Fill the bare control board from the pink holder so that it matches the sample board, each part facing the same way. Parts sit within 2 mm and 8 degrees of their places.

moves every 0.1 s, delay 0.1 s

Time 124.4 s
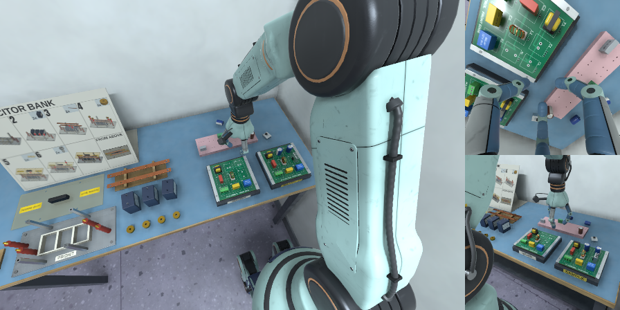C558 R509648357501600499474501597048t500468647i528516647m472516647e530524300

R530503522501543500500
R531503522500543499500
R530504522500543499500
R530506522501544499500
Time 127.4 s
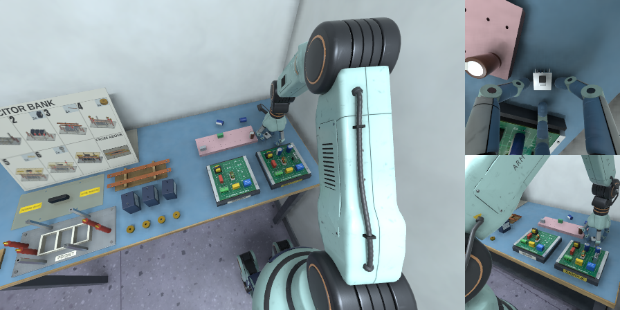C558 R544669381501600500599499516048t500468647i528516647m472516647e544543322

hold
Rt500511500i491495500m510494500
Rt500503499i496498499m504498499
Rt500504498i494497498m505497498
Rt500504498i494497498m505497498
Rt500505499
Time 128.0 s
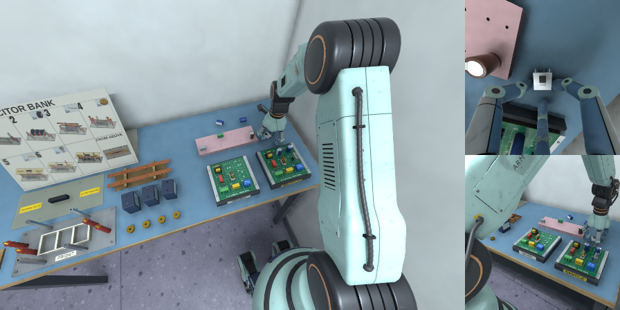C558 R544670381501600500599499516037t500473646i523513646m478513646e544543322

Rt500504500
hold
Ri498497499
hold
R499497499
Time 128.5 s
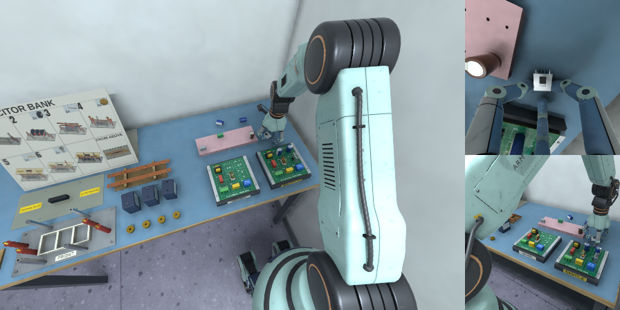C558 R544670381501600500599499516029t500476646i519512645m482511645e544543322

R497491499498501500500
R491481496495502498500
R483470493491504497500
R475467490487506495500
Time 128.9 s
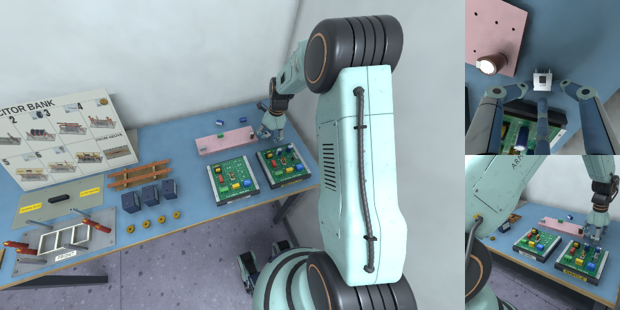C558 R542665380502600496599499514029t500476646i520512645m482511645e543541321

R468471487484508493500
R464481485481509492500
R463492484480508492500
R462498483480508491500
